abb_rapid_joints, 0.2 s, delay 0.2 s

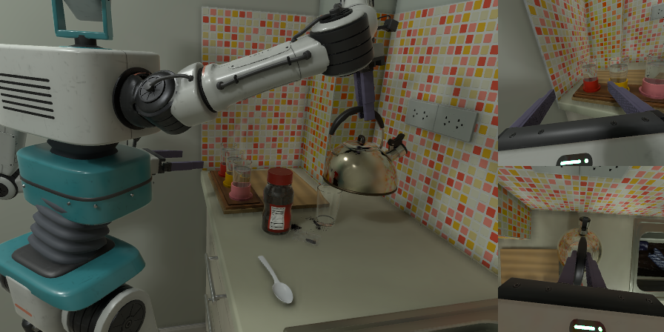R joints 145 65 -125 83 -85 102 64, 461 -520 316, 15 -20 -97, -81 -59 0, 21. L joints -6 26 -50 131 133 42 56, 436 26 98, 92 -36 -13, -36 -93 -1, 128. Torso joints 387. Base. Camera -403 -654 437, 84 45 -32, 48 -87 5
T_ROB_R: MoveAbsJ [145.3,65.0,-125.5,82.7,-84.9,102.3,64.2], vmax, fine, tool0;
T_ROB_R: g_MoveTo 20.8;
T_ROB_L: MoveAbsJ [-5.8,26.0,-49.6,130.6,133.3,42.3,55.8], vmax, fine, tool0;
T_ROB_L: g_MoveTo 128.0;
Set_torso [387.0];
Set_base [0.0,0.0,0.0];

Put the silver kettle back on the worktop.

T_ROB_R: MoveAbsJ [145.3,64.8,-126.2,79.6,-87.2,106.0,76.9], vmax, fine, tool0;
T_ROB_R: g_MoveTo 0.0;
T_ROB_L: MoveAbsJ [-5.9,26.1,-49.5,130.7,133.2,42.2,55.9], vmax, fine, tool0;
Set_base [-0.2,-0.1,0.0];
